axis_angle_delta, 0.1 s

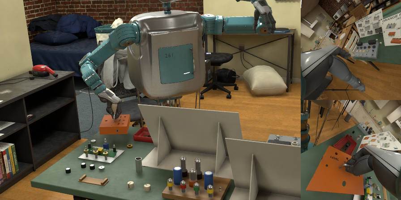R 172 -378 116, -1 -1 -100, 72 70 -1, 0, tips 15 41 124, 24 49 125, 6 51 124. L 415 315 492, 0 0 -100, -100 0 0, 96, tips 15 12 123, 21 -106 124, 4 -106 125. Base. Camera 1996 -953 807, -88 37 -31, 41 91 -6

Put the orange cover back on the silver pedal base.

right position: 0.0 0.1 2.0; rotation: 0.69 0.69 0.21 0.1; gripper: 0.0; thumb: 0.2 1.1 -0.4; index: -0.2 -0.7 -0.2; middle: 0.0 -0.4 -0.2
left position: 0.0 0.1 0.0
base: 0.0 0.0 0.0
